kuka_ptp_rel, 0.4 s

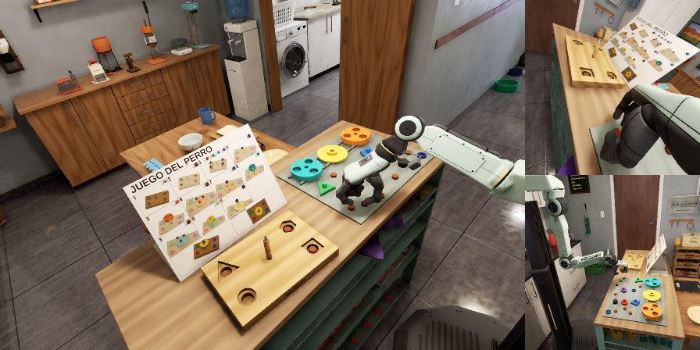R joints 19 -8 115 28 -81 -35, 482 -18 953, -3 12 -99, 94 35 1, 16, tips 22 31 129, 23 81 130, 8 52 89, -13 48 79. Torso joints 809. Base. Camera 388 665 1590, 42 -69 -59, -89 -43 -13

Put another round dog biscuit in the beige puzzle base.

PTP_REL {A1 15.26, A2 0.48, A3 -0.68, A4 6.08, A5 -7.52, A6 -13.36}
